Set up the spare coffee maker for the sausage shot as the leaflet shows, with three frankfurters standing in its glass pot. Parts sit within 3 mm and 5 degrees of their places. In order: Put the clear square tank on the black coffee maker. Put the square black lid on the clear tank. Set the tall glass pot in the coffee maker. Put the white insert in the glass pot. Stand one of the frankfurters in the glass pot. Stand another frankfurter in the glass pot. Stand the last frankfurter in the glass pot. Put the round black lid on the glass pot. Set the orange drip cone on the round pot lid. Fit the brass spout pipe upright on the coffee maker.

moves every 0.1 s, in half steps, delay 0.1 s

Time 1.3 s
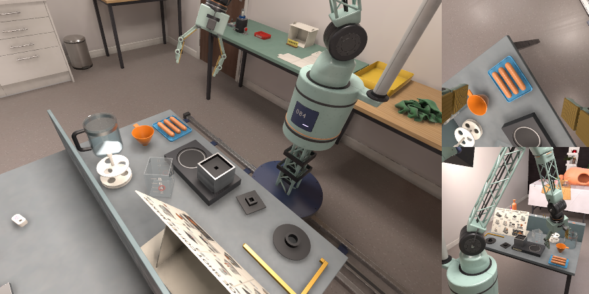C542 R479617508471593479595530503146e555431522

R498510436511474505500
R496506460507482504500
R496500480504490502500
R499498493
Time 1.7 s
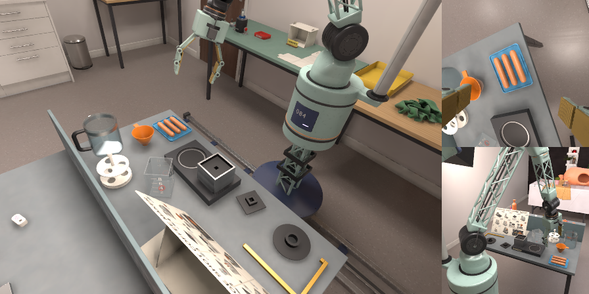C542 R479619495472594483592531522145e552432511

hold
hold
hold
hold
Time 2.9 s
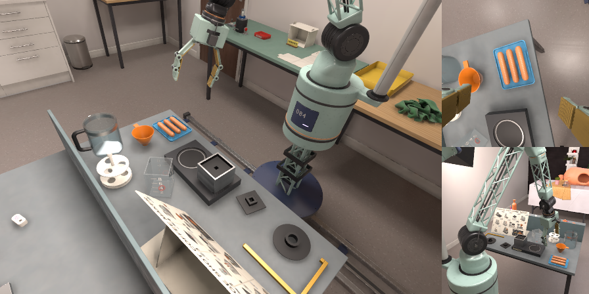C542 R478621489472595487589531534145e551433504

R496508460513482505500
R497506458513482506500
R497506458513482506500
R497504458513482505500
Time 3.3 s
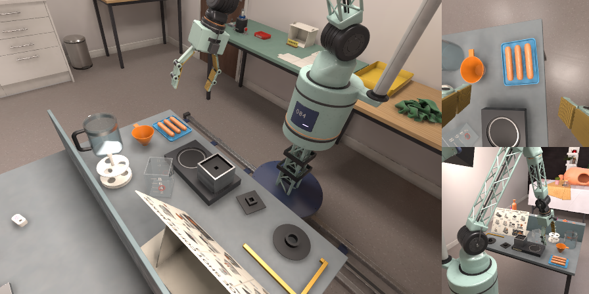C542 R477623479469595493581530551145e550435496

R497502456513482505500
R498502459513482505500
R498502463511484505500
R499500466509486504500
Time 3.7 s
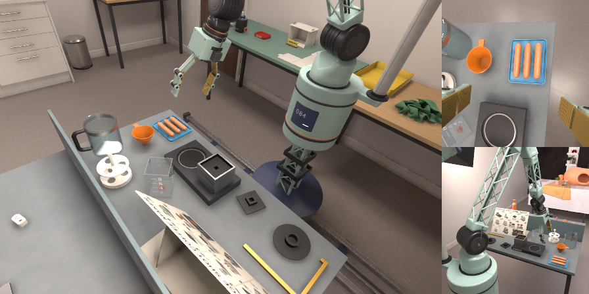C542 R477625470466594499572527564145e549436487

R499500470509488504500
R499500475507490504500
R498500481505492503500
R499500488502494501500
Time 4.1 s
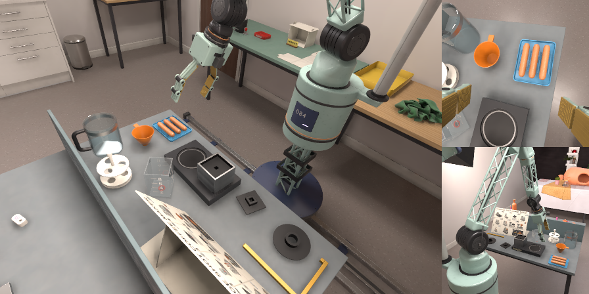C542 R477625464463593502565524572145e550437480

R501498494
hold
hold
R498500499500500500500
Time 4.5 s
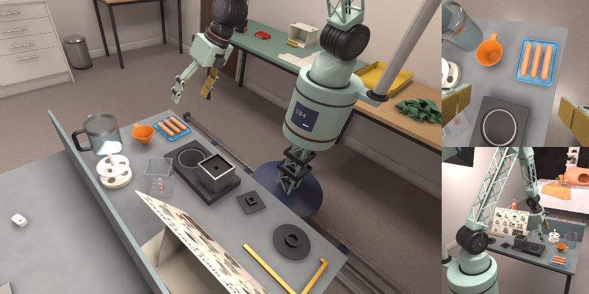C542 R477625463463593502564524573145e550437479

hold
R500502496502498501460
R500504487504494502500
R497506470509488504500
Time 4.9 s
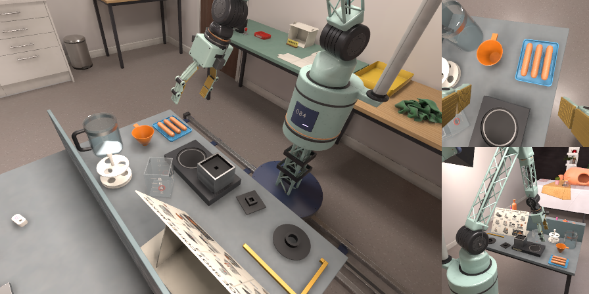C542 R477625463463593502563523574142e550437479

R497508449515480505500
R495512426519472507500
R495518408520466510500
R494520396521462511500
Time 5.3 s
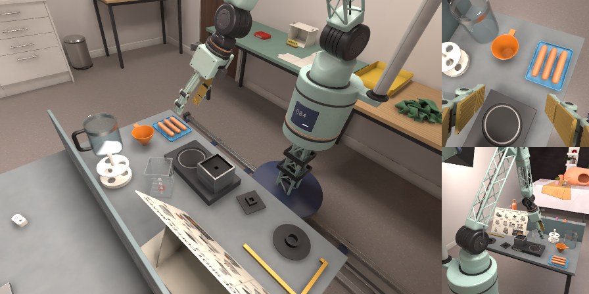C542 R476628450458591506548516586105e550441469

R491520388521462511500
R490522385517464511500
R490522385514466512500
R490522387510470512500
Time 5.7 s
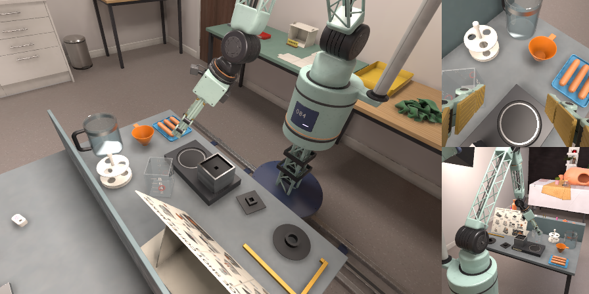C542 R475632429451587508525505597105e550449449

R487526388504476509500
R485528401501480507500
R485526419499486506500
R482524442497492505500
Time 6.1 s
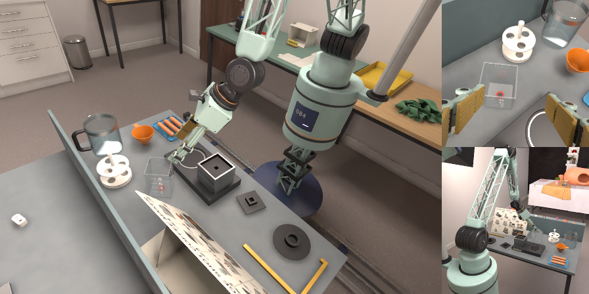C542 R472638405445583505507499600105e550458432

R480526468
R480522486
R487516495
R491508500
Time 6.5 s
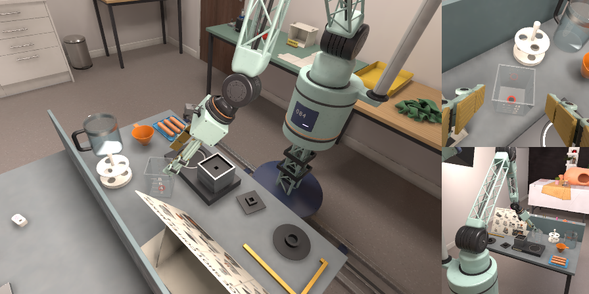C542 R469644396443582503504499600105e547465425

R497502501498498499500
R499500502
hold
hold
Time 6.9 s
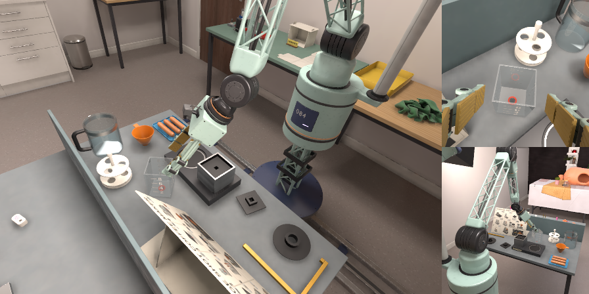C542 R468645396443582502503500600105e546466426

R491512500
R482526500
R467544499
R460552500499500502500
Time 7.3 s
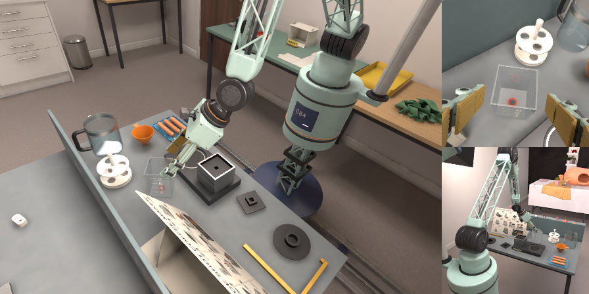C542 R465649396443582502503500600105e544468425

R462552501
R469542500
R479530501
R485522499
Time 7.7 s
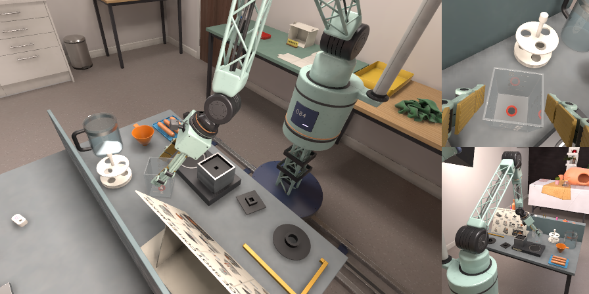C542 R458659397443582502503500600105e535478422

hold
R498502499
hold
R500500500500498500475
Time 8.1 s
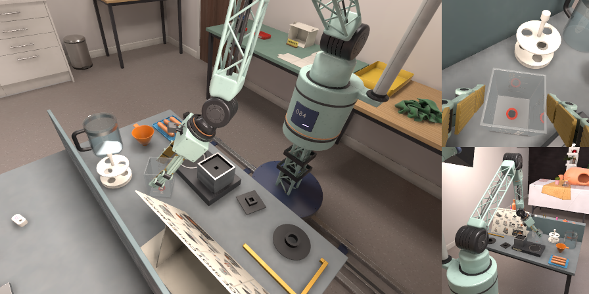C542 R456661396443582502503500600105e533481422

hold
hold
hold
hold
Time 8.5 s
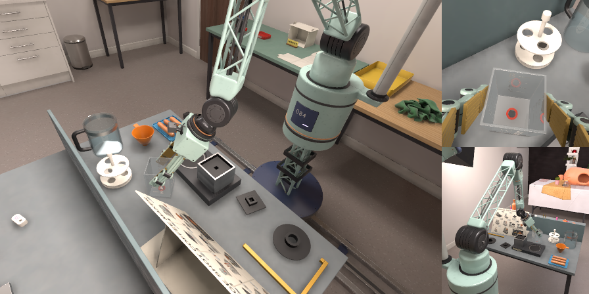C542 R456661396443582501502500600093e533481422

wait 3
R500496500
R500486500e500486500
R500472500e499472497
R500458500e500458500
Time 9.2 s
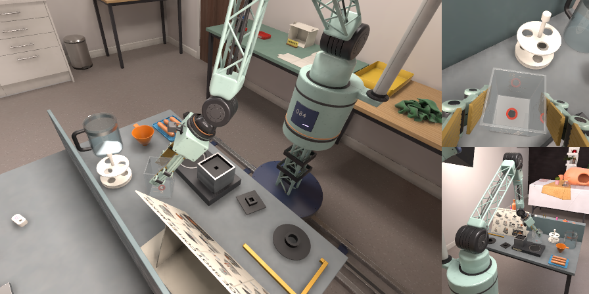C542 R456660397442582501502500600083e533480422

R500448500e504450504
R500446500e506448505
R502452501e504454502
R500460500e501460498
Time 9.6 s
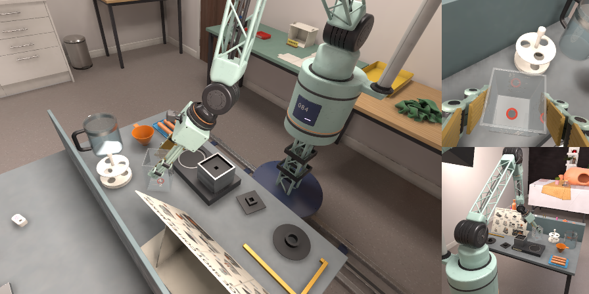C542 R456649396443582501502500600083e534469423

R500464500e499464497
R500460500e501462498
R500460500e501462498
R500460500e500460500
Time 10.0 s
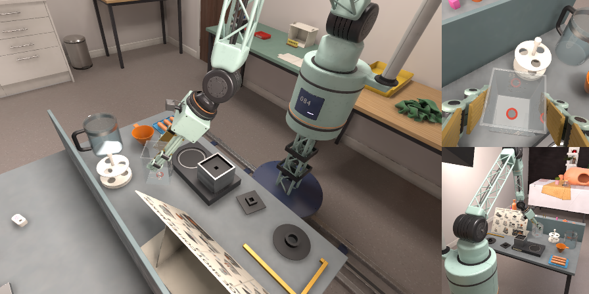C542 R456641396442582501502500600083e534460423

R500462500e500462500
R500466500e499464497
R500474500e495472493
R500488500
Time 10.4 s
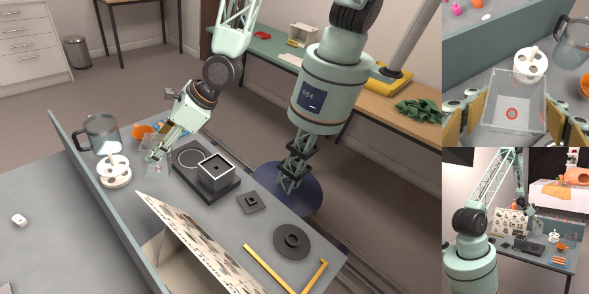C542 R456633396443582501502500600083e533452423

hold
hold
hold
hold
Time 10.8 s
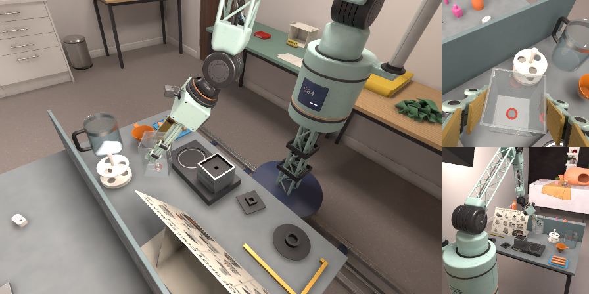C542 R456631397442582501502500600083e533451422

R513496502
R530492504500498500500
R556484508500488500500
R575482511500478500500
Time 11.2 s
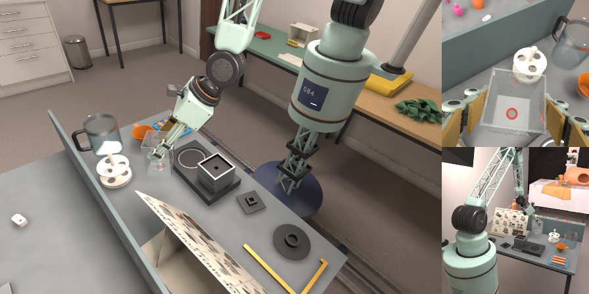C542 R459631397442582500501500600083e534449422

R576482514500470500500
R571486511501464498500
R570488513502460496500
R572486512502456496500
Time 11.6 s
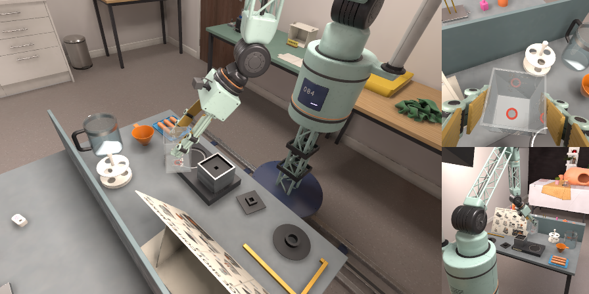C542 R475627399442581488479500598083e539442424

R579486513502452496500
R583488513502454496500
R588492513500458496500
R581502512500466496500
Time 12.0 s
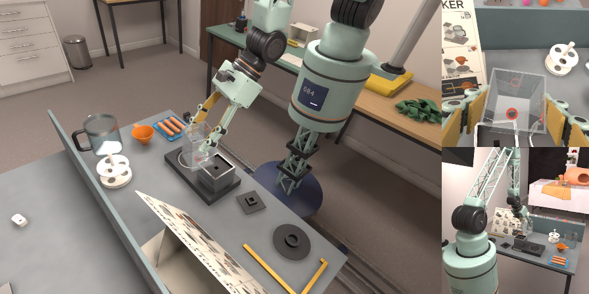C542 R492624402450581471448499585083e539437431

R558518509499478497500
R536530505499490497500
R514532503
R504526502
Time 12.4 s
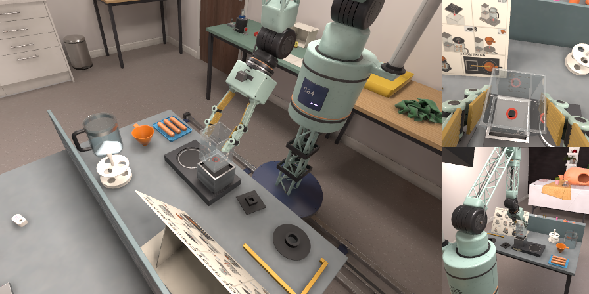C542 R506627403456581462434500575083e536440430

hold
R498502499
hold
hold
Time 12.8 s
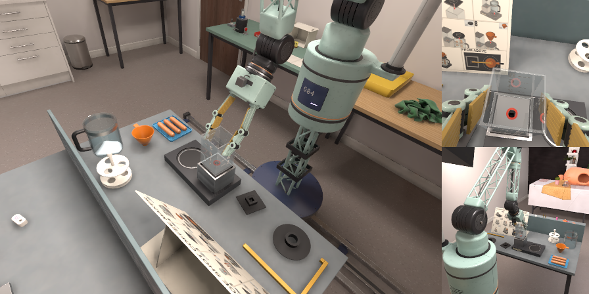C542 R506630404457582462434500575083e534443428

hold
R501504503
R501508503500498500500
R500510500
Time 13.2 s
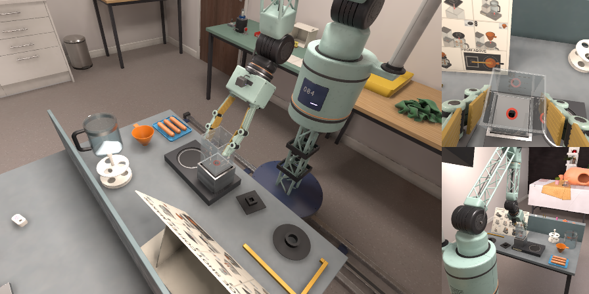C542 R506630404457582462434500575083e534444428

R500508500
R500508500
R500510500
R500510500
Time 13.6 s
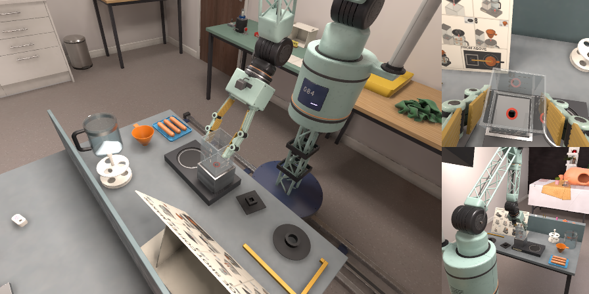C542 R506633404457582462433500575083e532446427

R500510500
R502508501
R502506501
hold
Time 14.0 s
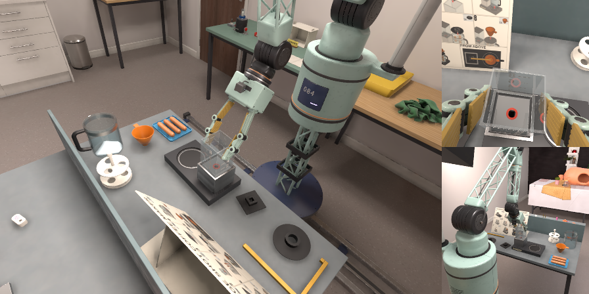C542 R506635404457582462433500575083e531449426

hold
R500500500500500500515
hold
hold
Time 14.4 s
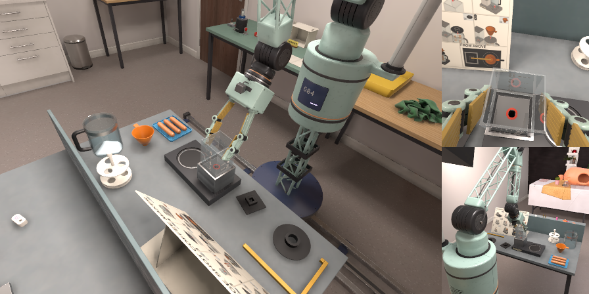C542 R506635404457582462433500575085e530449426

hold
hold
hold
R500486500
R500470500
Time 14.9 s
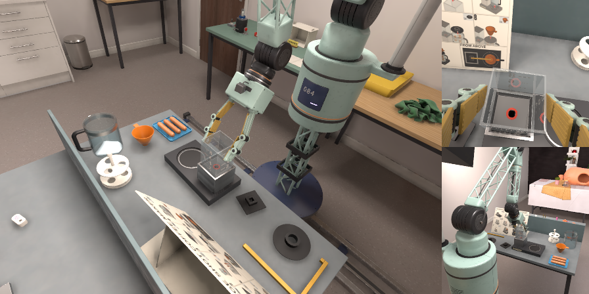C542 R506635404457582462433500575099e530449426

R500446500
R501430498
R502430492
R505438482500502500460
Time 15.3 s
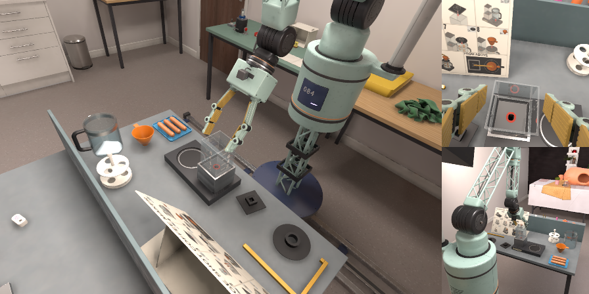C542 R506623403457582462433500575099e537438432

R519452467500504500460
R541464458500506500460
R563482455500510500500
R577502458500514500467
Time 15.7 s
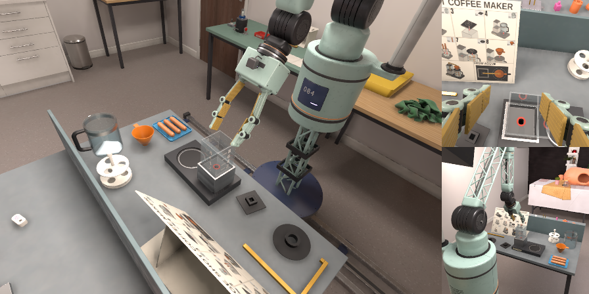C542 R511613397456582463435500576087e551426433

R584524466500518500500
R584546475502518501500
R577566481502518501500
R574584486500520500500
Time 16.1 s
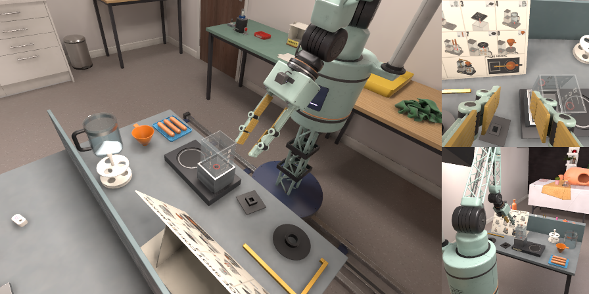C542 R528618390452582469446500584054e567431414

R566594493500518500500
R554600496500512500500
R541600498500506500500
R530600502
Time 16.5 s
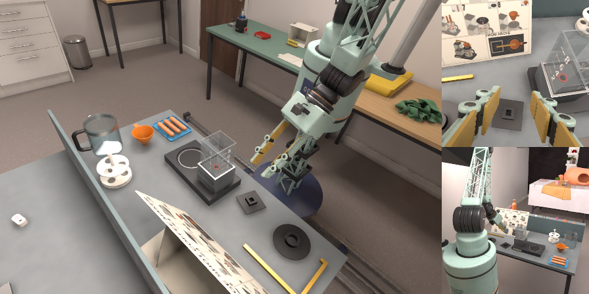C542 R543638388448582475457500590054e578453388

R525600504
R514592503
R503580499
R492556498
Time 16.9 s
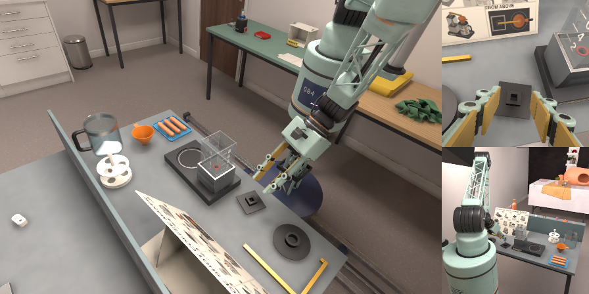C542 R548662388447581476458500591054e579479372

R488532496
R493512496
hold
hold
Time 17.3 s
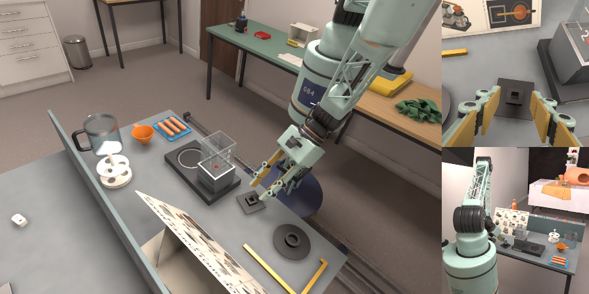C542 R546668387448582476458500591054e576489369

hold
R493512496
R486524493
R478532491
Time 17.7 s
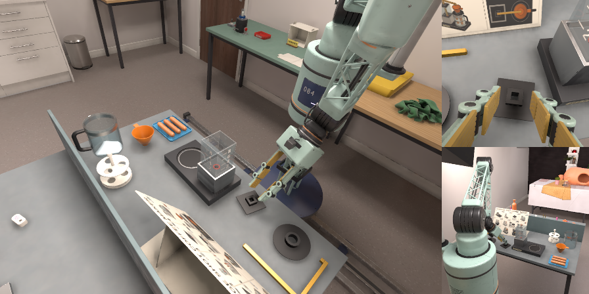C542 R546669387448582476458500591054e575489369

R478532491
R482528491
R487522494
R495510497
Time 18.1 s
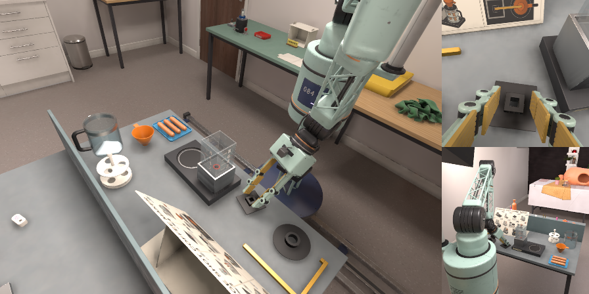C542 R541677385448582476458500591054e570496369

R498502499
R500500500501500498500
R500500500501500498475
hold
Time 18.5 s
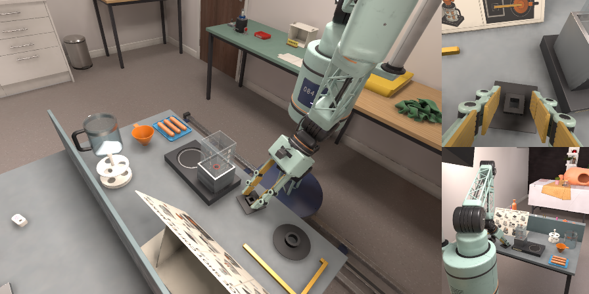C542 R540677385448582476458500591054e568497369

hold
hold
hold
hold
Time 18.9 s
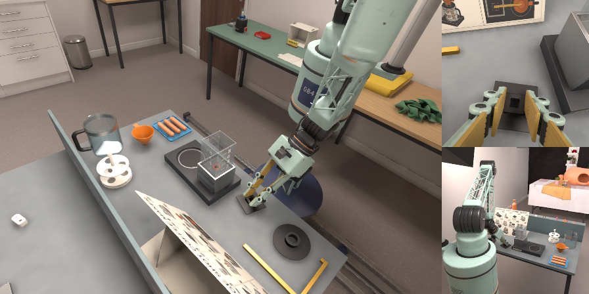C542 R540677385448582476458500591033e568496369

R500500500500500500495
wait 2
R500486500
R498466499
R494438499500498500500
R488414501500496500500
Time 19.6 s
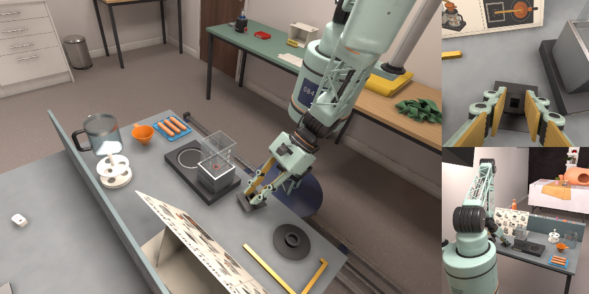C542 R540674385448582476458500591033e569493370

R480398499500492500500
R476392499500488500500
R470392501500484500500
R468394502500482500500
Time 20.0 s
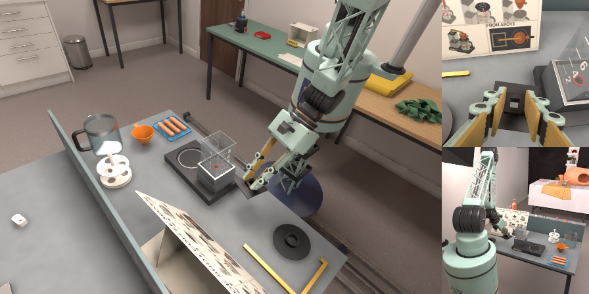C542 R537653384450582473452500588033e567468383

R463394502498482499500
R462396503498482499500
R457394510500482500500
R449396512500484500500
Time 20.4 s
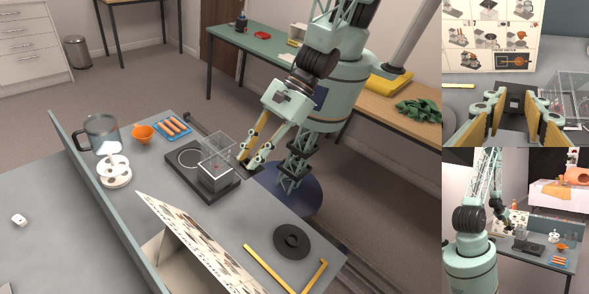C542 R528626385455582466439500579033e562442405

R441404520498488499500
R440422530
R439448541
R445482551499500502500
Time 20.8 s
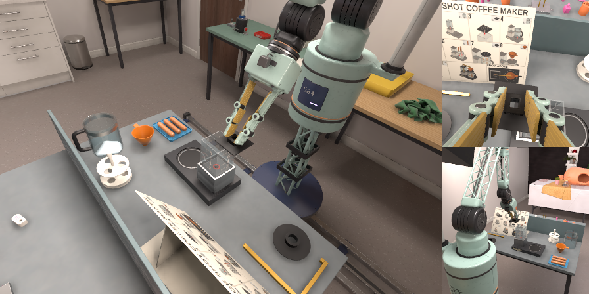C542 R517609390459583462434501575033e561421432

R453512557
R469538552
R482548540
R492544521
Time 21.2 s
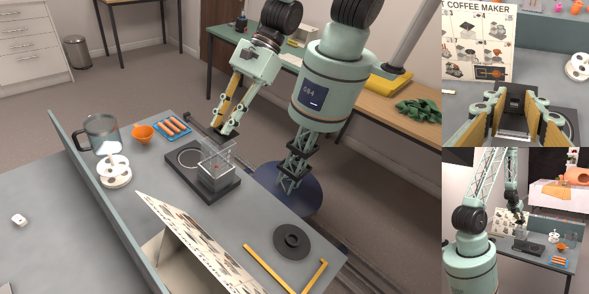C542 R507610401459582461433501574033e550422441

R499532506
R502516501
hold
hold
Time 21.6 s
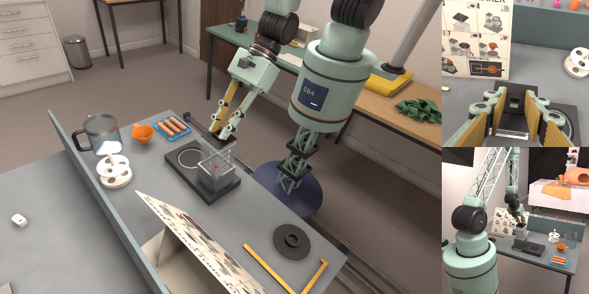C542 R506617404458582462434500575033e543429437

hold
R500500500
R500504500
R500508500
R500510500500502500500
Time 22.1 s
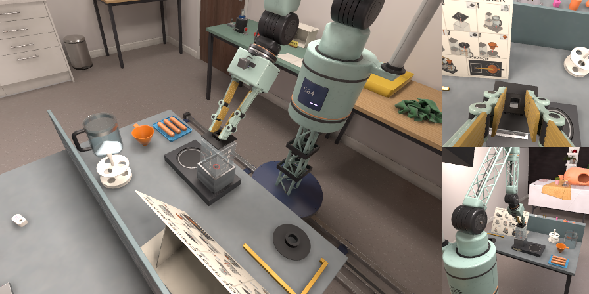C542 R506617404458582462434500575033e543429437

R500508500
R500508500
R500508500
R500508500
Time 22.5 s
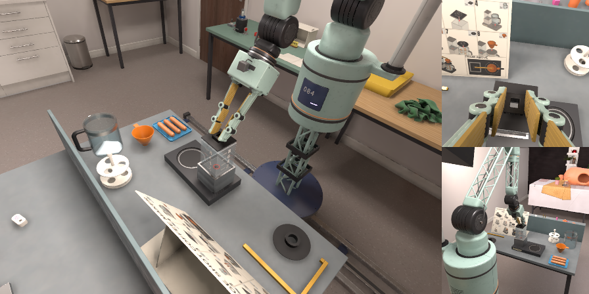C542 R506619404458582462434500575033e542431436

R500508500
hold
hold
hold
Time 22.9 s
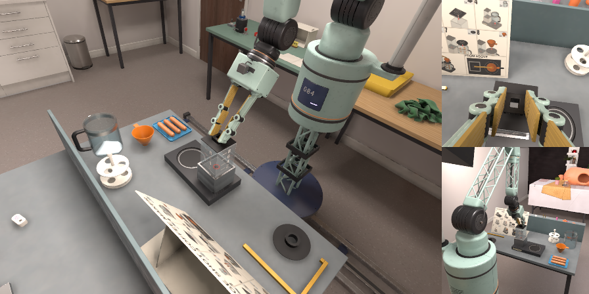C542 R506621404457582462434500575033e541433435

R500502500500500500515
hold
R500500500
hold
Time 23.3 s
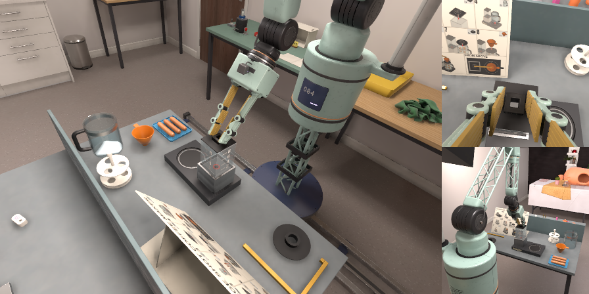C542 R506621404457582463434500575045e541433434

hold
hold
R500486500
R497472501
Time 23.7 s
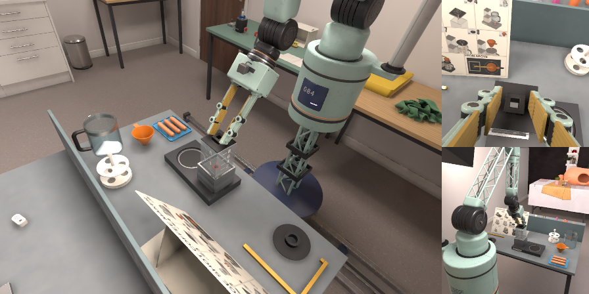C542 R506621404457582463434500575048e541433435

R487468509
R467474517500500500540
R436486533500500500540
R411498547500498500540
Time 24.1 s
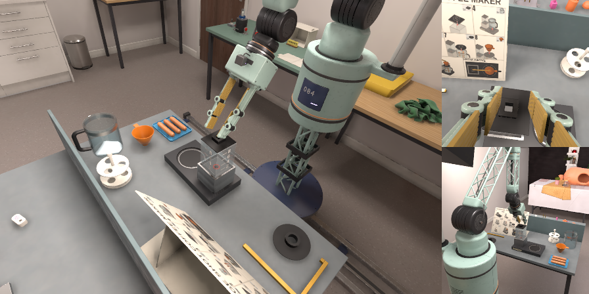C542 R504615405457582463434500575048e543427441

R393508556500496500540
R386514557497496501540
R387518560496496503540
R387522560498496504540
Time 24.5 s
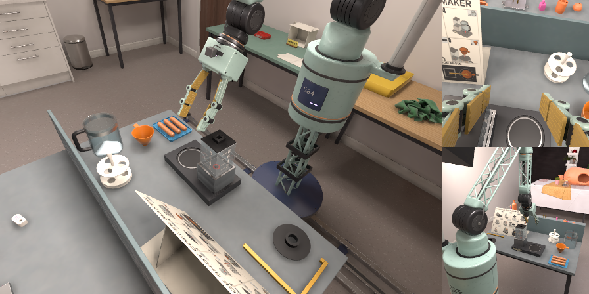C542 R481616417459582461432501573094e529429457

R388522558498496504538
R388522558498496504500
R386524557497496505500
R386526557
